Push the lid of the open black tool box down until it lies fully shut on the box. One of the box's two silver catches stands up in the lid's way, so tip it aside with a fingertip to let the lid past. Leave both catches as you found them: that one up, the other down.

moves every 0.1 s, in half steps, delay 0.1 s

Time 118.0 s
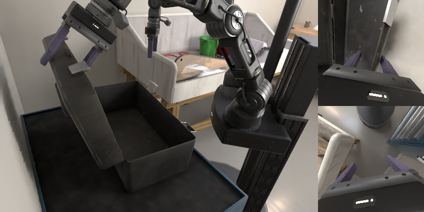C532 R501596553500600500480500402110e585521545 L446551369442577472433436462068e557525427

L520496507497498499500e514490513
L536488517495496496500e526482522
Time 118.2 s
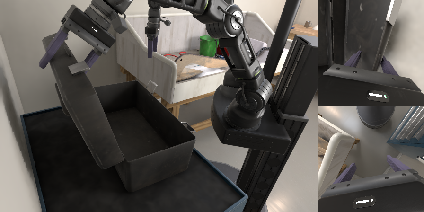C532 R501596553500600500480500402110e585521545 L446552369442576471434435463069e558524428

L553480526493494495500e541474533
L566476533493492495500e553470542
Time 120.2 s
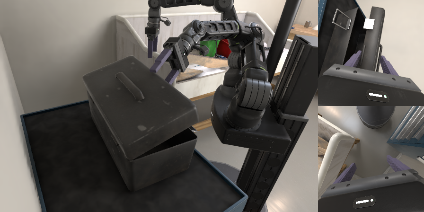C532 R501596554500600500480500402110e585521545 L508570403455540420460411478068e612552500

L515530510499496498500
L511528508500498500500
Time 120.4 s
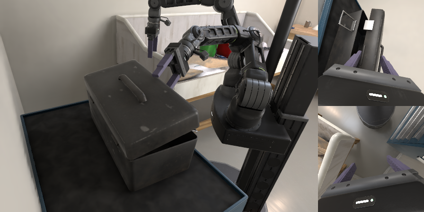C532 R501596554500600500480500402110e585521545 L509574404456539419460411478068e613555501

L506524503
L503522501
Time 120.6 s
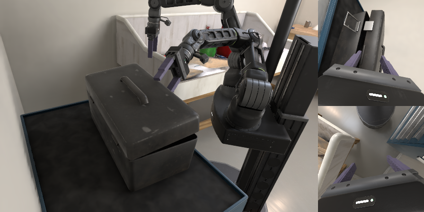C532 R501596554500600500480500402110e585521545 L510577405457539419461411478068e613557502

L502520499
L504518498
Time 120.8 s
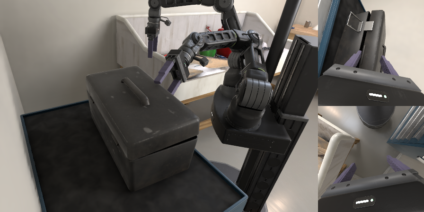C532 R501596554500600500480500402110e585521545 L510579405457539419461411478068e613558502

L504514498
L502510499
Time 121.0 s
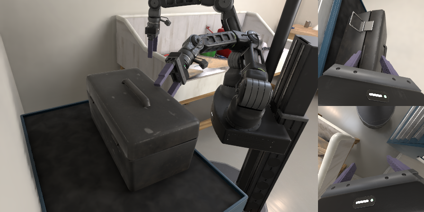C532 R501596554500600500480500402110e585521545 L511581405457539419461411478068e614558503

hold
hold
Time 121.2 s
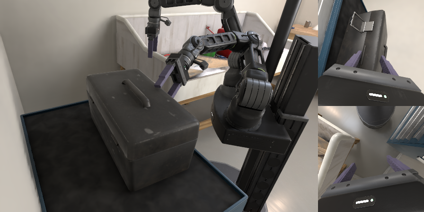C532 R501596554500600500480500402110e584521545 L511582405457539419461411478068e613559503

hold
hold
hold
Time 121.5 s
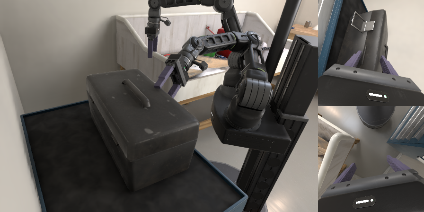C532 R501596554500600500480500402110e585521545 L511582405457539419460411478068e614559503

hold
L500500496
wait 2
L505496502503500496500
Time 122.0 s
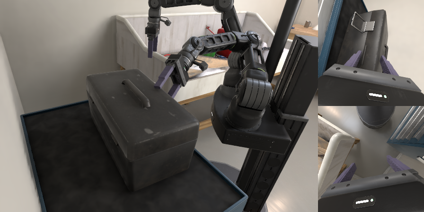C532 R501596554500600500480500402110e585521545 L511582405457539419460411478068e613558503

L510492510504500491500
L520484523508498485500
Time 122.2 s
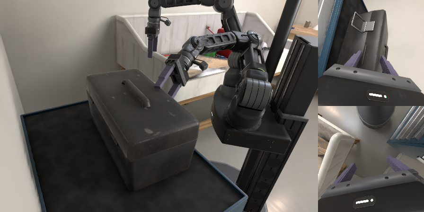C532 R501596554500600500480500402110e585521545 L511582406457541419458412477068e614557502

L526476536513498477500
L529474545516498471500
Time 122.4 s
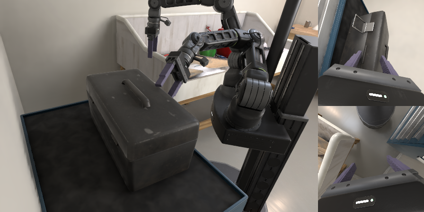C532 R501596554500600500480500402110e585521545 L513580409461547421453416474068e617552499

L532476551517498468500e504462477
L530492559519500472500e499476485
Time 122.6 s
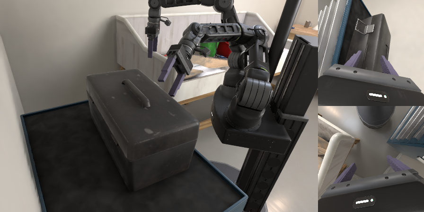C532 R501596554500600500480500402110e585521545 L516577414467556424443424469068e617548497

L526514564521502472500e495484491
L520542571525506475500e494492497
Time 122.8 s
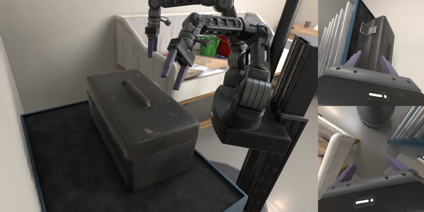C532 R501596554500600500480500402110e585521545 L519577421473564428436432464068e618546496

L515562574527508478500e496496497
L511562567523508480500e495496498
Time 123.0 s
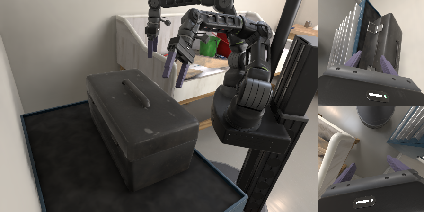C532 R501596554500600500480500402110e585521545 L521582429477573435429442460068e618546495

L505552554521506484500e490488494
L490538533515504490500e481474485
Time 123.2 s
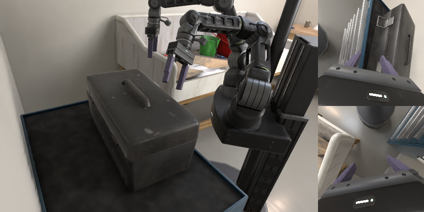C532 R501596554500600500480500402110e585521545 L522589436481579442424450458068e617546495

L476522511511502494500
L469508497
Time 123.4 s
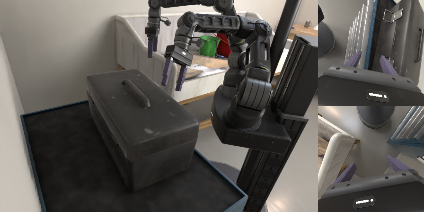C532 R501596554500600500480500402110e585521545 L520592439483582446422455456068e614542494

L466498489
L473490488
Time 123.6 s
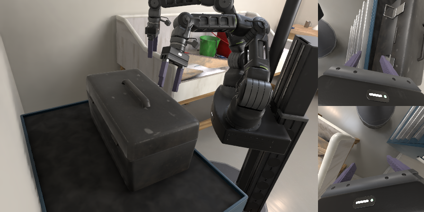C532 R501596554500600500480500402110e585521545 L517593439483583447422456456068e611542493

L479486486
L484486488
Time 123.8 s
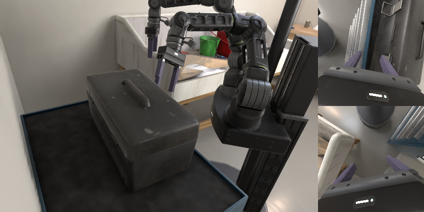C532 R501596554500600500480500402110e585521545 L513592438483583447422456456068e607540493

L488490491
L494496494
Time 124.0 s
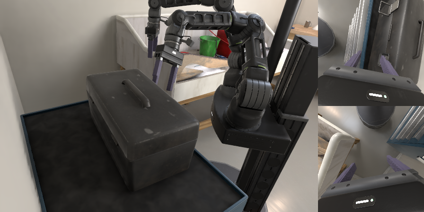C532 R501596554500600500480500402110e585521545 L511590437483583447422456456068e605539492

hold
hold
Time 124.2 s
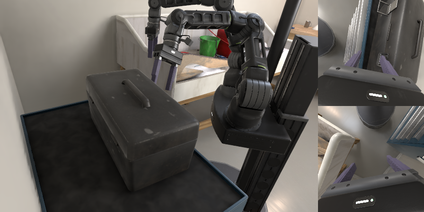C532 R501596554500600500480500402110e585521545 L511590436483583447422456456067e605539492

L508496502
L512492509501502502500
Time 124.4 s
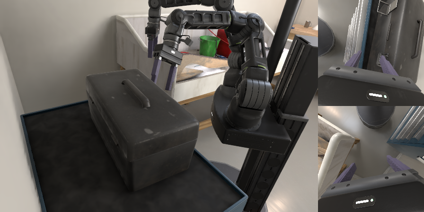C532 R501596554500600500480500402110e585521545 L511590436483583447422456456067e606539492

L511492508e519480481
Le514456458
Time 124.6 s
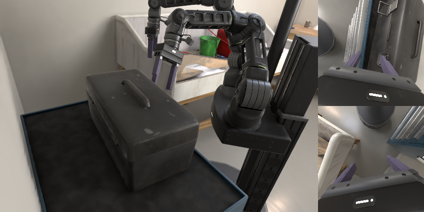C532 R501596554500600500480500402110e585521545 L512589438482583448422455456068e608537490

Le509446445
Le505448443
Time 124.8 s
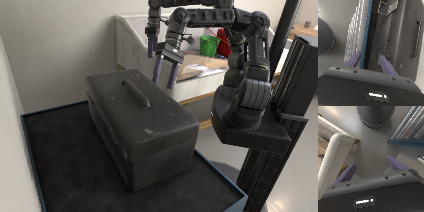C532 R501596554500600500480500402110e585521545 L512589438482583448422456456068e609531484

Le501450440
L502500499e498454437
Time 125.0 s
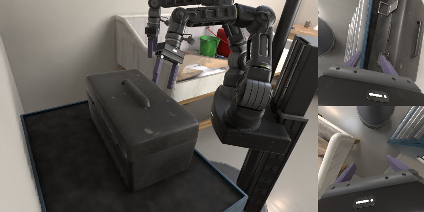C532 R501596554500600500480500402110e585521545 L512589438482583448422456456068e609526478

L502500499e494458435
L502498499500500500540e491462434
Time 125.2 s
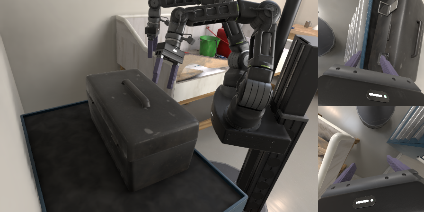C532 R501596554500600500480500402110e585521545 L512589438482583448422456456068e609521471

L514490513502502504540e510474447
L532480533504502507540e535484456
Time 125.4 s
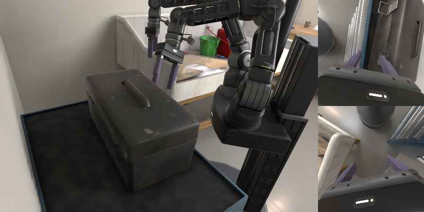C532 R501596554500600500480500402110e585521545 L513589438482583448422455456068e610518464

L544468551505504509540e549490457
L547462561504506511540e555498463
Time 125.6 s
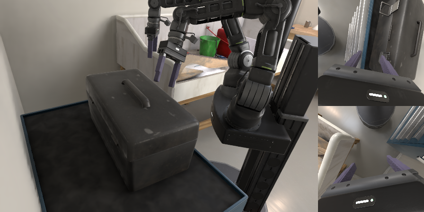C532 R501596554500600500480500402110e585521545 L516586443478584450423454456074e615517459

L544466560504506511500e549500469
L540470553505504509500e539504479
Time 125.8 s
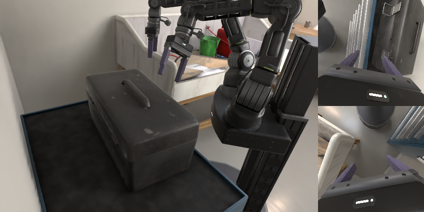C532 R501596554500600500480500402110e585521545 L522582450473583452424451458092e621517456

L531478540506502506500
L521484525
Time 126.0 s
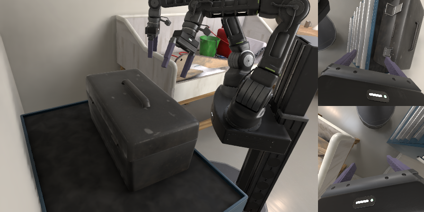C532 R501596554500600500480500402110e584521545 L525579456469583453425449458110e625518454

L511492512501500502500
hold
